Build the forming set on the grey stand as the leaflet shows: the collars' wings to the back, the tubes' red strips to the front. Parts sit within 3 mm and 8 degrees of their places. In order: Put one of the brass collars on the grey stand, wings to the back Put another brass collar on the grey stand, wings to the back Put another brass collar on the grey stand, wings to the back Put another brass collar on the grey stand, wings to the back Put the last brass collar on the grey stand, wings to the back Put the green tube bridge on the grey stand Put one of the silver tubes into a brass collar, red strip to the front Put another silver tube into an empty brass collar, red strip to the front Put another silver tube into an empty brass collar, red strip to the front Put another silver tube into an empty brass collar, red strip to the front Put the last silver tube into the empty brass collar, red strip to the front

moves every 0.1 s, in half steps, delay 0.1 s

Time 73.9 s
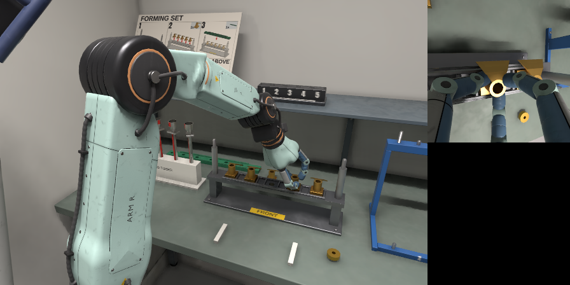C525 R553611423548586517560483422017t500481646i511507646m485509644e471521352

hold
Rt500506497i498497498m503496498
Rt500499500i500500499m501500500
Rt500498500i502501500m498501500
Rt500496500i504502500m496502500
Rt500490500i514508501m489506501
Rt500482500i520511501m483509502
Rt500485500i516509501m488507502
Rt500493500i509505500
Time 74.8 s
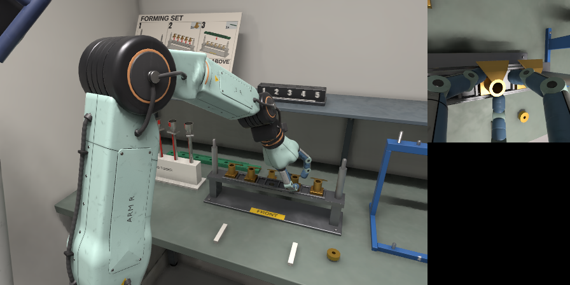C525 R553611423548586517560483422040t500470646i522513647m476514646e471521351

Rt500501500
Rt500502500
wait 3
Rm499500500
R498494499
R496488499
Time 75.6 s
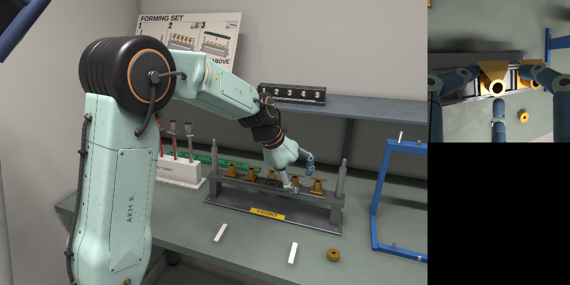C525 R553611423548586517560483422056t500464646i531518647m469518647e471521351

R491476497
R487462495
R482458502499498502500
R479468516497494501500
R479484535496486500500
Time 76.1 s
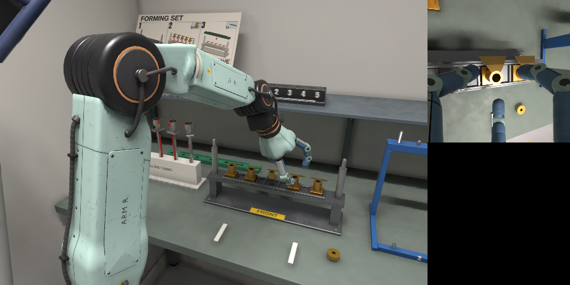C525 R550603423547586518561483422056t500464646i531518647m469518647e468520348

R476502553493480502500
R480520572493474502500
R487538587493468502500
R495550590496468505500
R502556582499476508500
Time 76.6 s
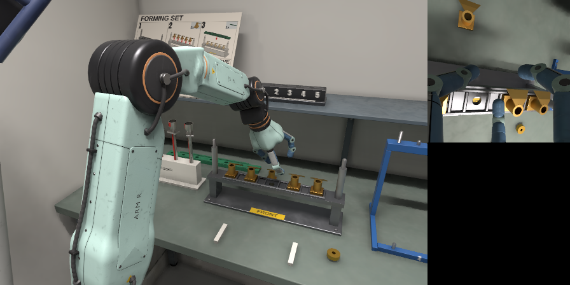C525 R544609443540589523578480442056t500464646i531518647m469518647e475524359

R505552568506488513500
R504542553512500519500
R504530540517510523500
R502522535519518528500
R502516529519522530500
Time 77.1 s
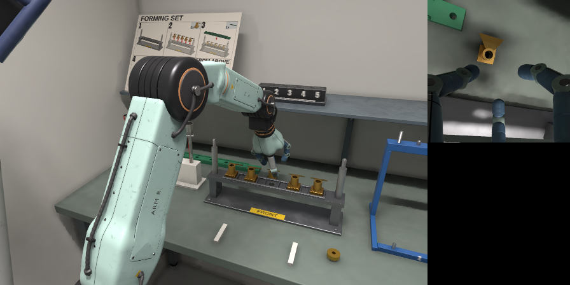C525 R545619457526592530580497440056t500464646i531518647m469518647e482530369

R500512523517520528500
R499508515514516520500
R499506508510510514500
R499502504505506508500
hold
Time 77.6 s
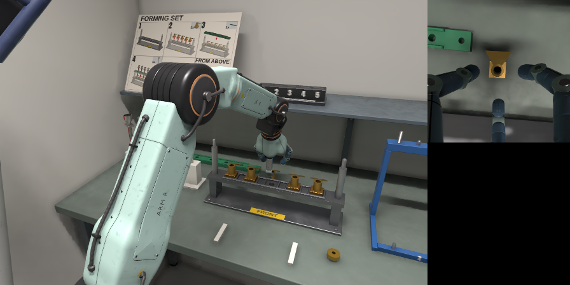C525 R544622462513591539569520430056t500464646i531518647m469518647e486534372

R500500500
hold
hold
R499506502500502500500
R500512504500504500500
R503522510500504500500
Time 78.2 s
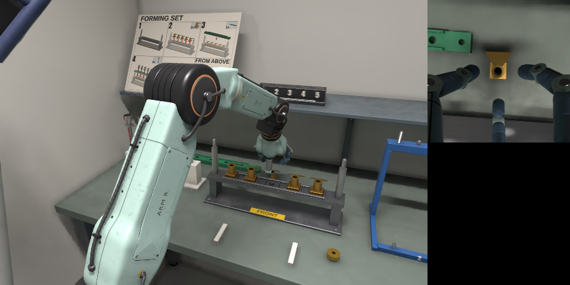C525 R544623462513591539567521429056t500464646i531518647m469518647e486534372

R504532512500504500500
R504536512
R503536510500502500500
R502526507
R500516504
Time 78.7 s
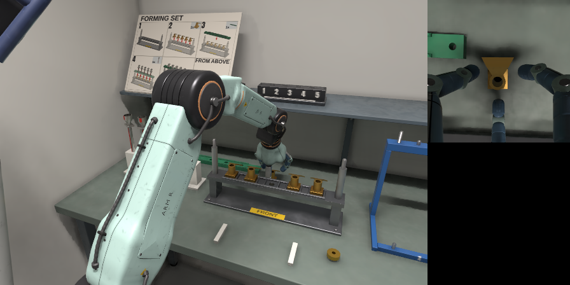C525 R545631465514591538565521427056t500464646i531518647m469518647e489537376

R501508503
hold
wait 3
Rt500505500i496497500m505498500
hold
Ri496498500
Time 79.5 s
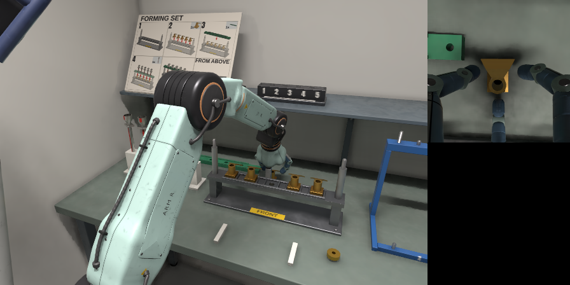C525 R545633465514591538565521427050t500467646i529516647m472516647e489538377

Rt500505500i496498500m504497500
Ri496498500m504497500
Rt500504500i496498500m504497500
Rt500504500i496498500m505498500
Rt500504500i496498500m505498500
